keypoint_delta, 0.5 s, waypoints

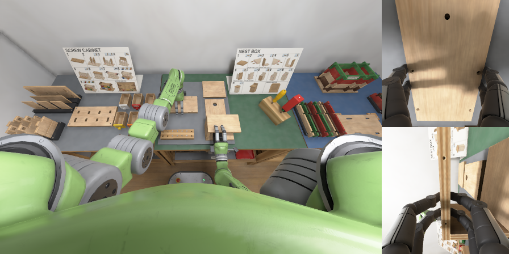R 152 642 290, 0 1 100, 0 100 -1, 8, tips 18 -11 145, 18 12 145, -18 12 145, -18 -12 146. L -79 762 534, 0 100 0, -1 0 100, 126, tips 19 77 145, 18 -77 145, -18 -77 145, -18 77 145. Base. Head 0 65. Camera 787, 0 91 42, 100 0 0

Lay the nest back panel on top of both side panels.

R501502499498506501498491501t500533479i501451456m501452459r501548460 L501501501499501491499499506t500451504i500577498m500576498r500422497 B500500500
